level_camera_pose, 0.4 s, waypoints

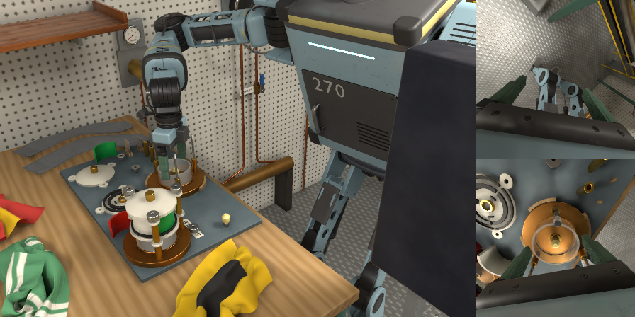R -187 616 1019, 0 100 0, 28 0 96, 98. L 369 779 803, -26 95 15, -88 -30 37, 110. Base. Camera 1487, -1 51 86, 100 3 0
R453654505500600500528500596098 L592695451474595515412470537110 B500500500

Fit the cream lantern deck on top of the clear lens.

R446639500501600499527500596098 B499500500
